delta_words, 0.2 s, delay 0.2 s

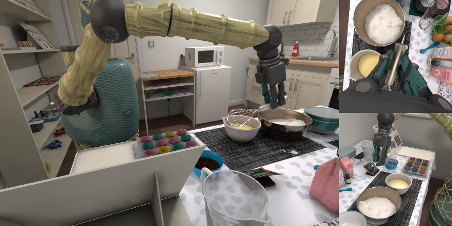R 388 216 629, 32 94 8, 13 4 -99, 23. Base. Camera 424, -2 37 93, 100 5 0

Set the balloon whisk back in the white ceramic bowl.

R left 4 down 63 near 22 tipnear 2 tipleft 17 close 10
